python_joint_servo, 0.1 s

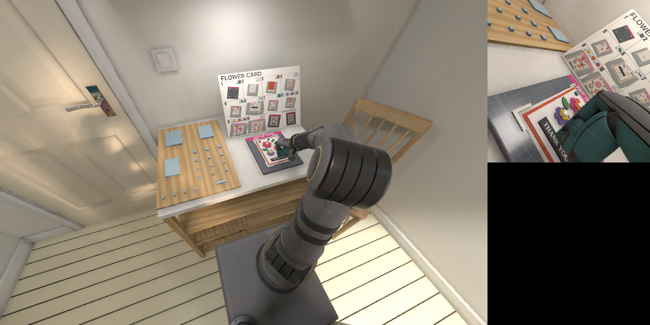R joints 60 7 22 120 50 39 -90, 429 -166 48, 5 1 -100, 96 27 5, 0, tips 18 37 68, 15 38 104, 5 36 62. Torso joints 430. Base. Head -18 50. Camera 13 135 578, 61 -20 -77, -31 -95 0
arm.servo_j([1.041, 0.127, 0.384, 2.091, 0.869, 0.677, -1.575])
arm.gripper.move(0.000)
arm.move_thumb(0.018, 0.037, 0.068)
arm.move_index(0.015, 0.038, 0.104)
arm.move_middle(0.005, 0.036, 0.062)
torso.move(0.430)
base.move(0.000, 0.000, 0.000)
head.move(-0.313, 0.873)

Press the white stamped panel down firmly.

arm.servo_j([0.999, 0.082, 0.426, 2.200, 0.956, 0.592, -1.605])
arm.move_thumb(0.018, 0.038, 0.068)
arm.move_index(0.015, 0.039, 0.104)
head.move(-0.311, 0.873)
